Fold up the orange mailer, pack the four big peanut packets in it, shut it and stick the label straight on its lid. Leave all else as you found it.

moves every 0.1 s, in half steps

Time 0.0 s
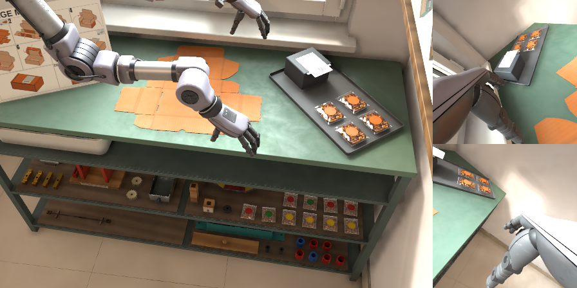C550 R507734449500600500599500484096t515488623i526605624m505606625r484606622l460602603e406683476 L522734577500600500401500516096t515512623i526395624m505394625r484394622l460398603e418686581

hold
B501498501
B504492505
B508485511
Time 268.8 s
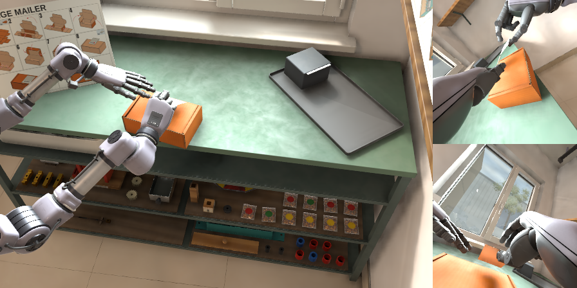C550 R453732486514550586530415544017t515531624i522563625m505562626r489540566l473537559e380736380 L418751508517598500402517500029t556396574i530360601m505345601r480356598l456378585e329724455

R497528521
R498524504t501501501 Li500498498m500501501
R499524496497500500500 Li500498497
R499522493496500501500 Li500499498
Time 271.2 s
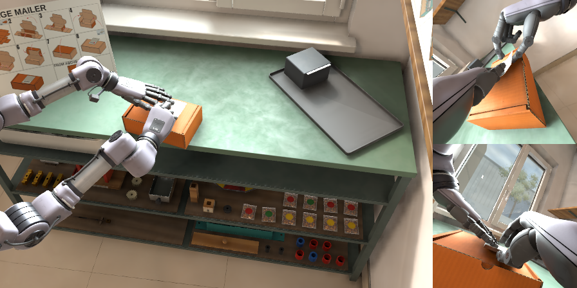C550 R452745486510563577535426557017t515531624i522563625m505562626r489540566l473537559e379736383 L433759502518598500402518500029t556396574i530359600m505346601r480356598l456378585e338713454

L500518500i500498496
L499520499i500498496m500501501
Rt501501500 L497518497i500498496
R499500499 Li500499497
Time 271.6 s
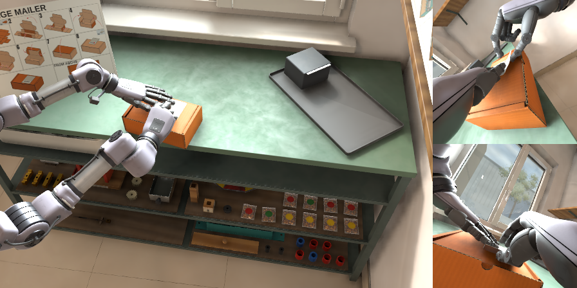C550 R452745486510563577535426557017t515531625i522563625m505562626r489540566l473537559e379735383 L433760502520598500402520500031t556396574i530357597m505344599r480354596l456378585e337713454

Rt501501499 Li500499497m500503504
L497510497i500503501m500504505
L496500498
L496488498i500502499m500505505r500502502
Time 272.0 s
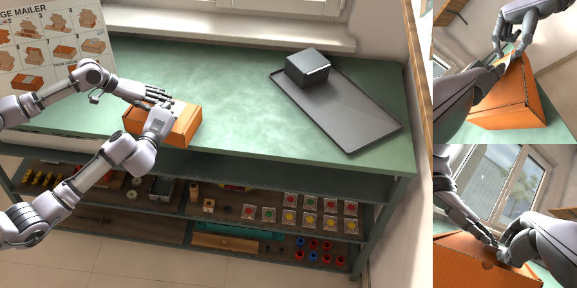C550 R452745486510563577535426557016t515531624i522563625m505562626r489540566l473537559e379736383 L433760502520598500402520500029t556396574i530359598m505345600r480355597l456378585e337714454

L497480497i500498496r500501502
L496478498i500497498m500504504
L488482495500508503500i500498500m500500501r500499500
L479490492501516501500m500498498
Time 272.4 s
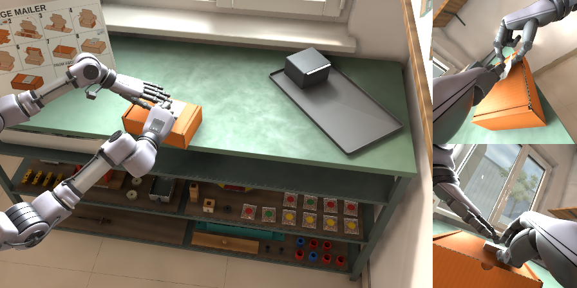C550 R452745486510563577535426557016t516532624i522563625m505562626r489540566l473537559e378736383 L431756501518598499402518504029t556396574i530356595m505348604r480355598l456378585e337714454

Rt499500500 L477502489500518500500i500501502
L478512488499516501500
L488514492499510501500m500499499r500500499
L496516498
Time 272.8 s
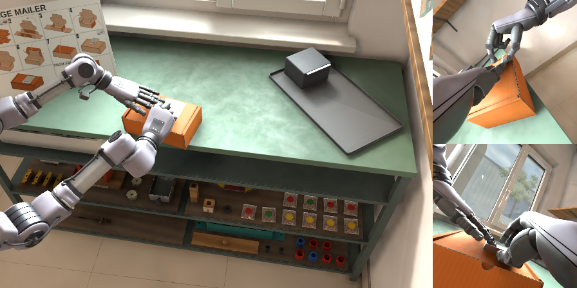C550 R452745486510563577535426557016t515532624i522563625m505562626r489540566l473537559e378736383 L427758499517599497402517513029t556396574i530357597m505347602r480357600l456378585e335717454

L501514501500500500500r500500499
L501514501r500501501
L500518500r500498498
L499520499r500498497
